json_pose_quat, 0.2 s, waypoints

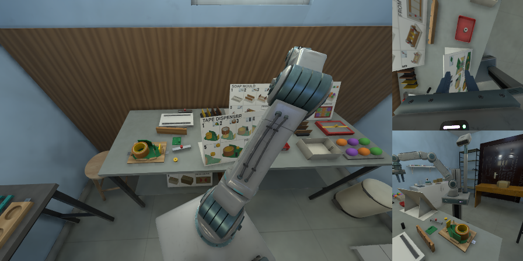R 344 -498 336, -1 0 -100, -99 10 1, 33. Base. Head -25 46. Camera -4 116 732, 63 -29 -72, -42 -91 0
{"arm": {"position": [0.344, -0.498, 0.336], "rotation": [0.003, 0.669, -0.743, -0.002], "gripper": 0.033}, "base": [0.000, 0.000, 0.000], "head": [-0.437, 0.801]}

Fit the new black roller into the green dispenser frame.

{"arm": {"position": [0.378, -0.458, 0.359], "rotation": [0.003, 0.682, -0.731, -0.002]}, "head": [-0.440, 0.802]}
